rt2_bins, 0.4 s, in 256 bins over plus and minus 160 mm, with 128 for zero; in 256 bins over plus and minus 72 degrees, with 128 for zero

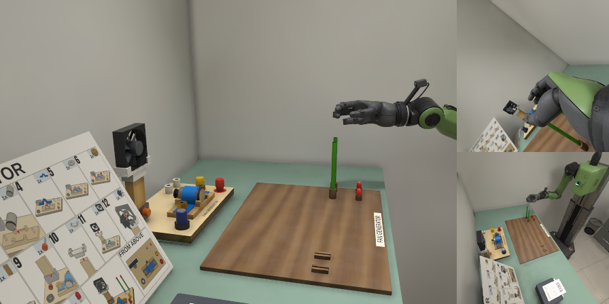R 516 -180 228, 76 65 -1, 65 -76 0, 30, tips 15 24 124, 24 69 126, 6 69 126, -10 40 66. Base. Camera 758 887 428, 5 -96 -27, -100 -5 -3

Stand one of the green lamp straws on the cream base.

0 129 115 104 127 128 131 176 128 128 128 128 128 128 128 128 128 128 128 128 128 128 128
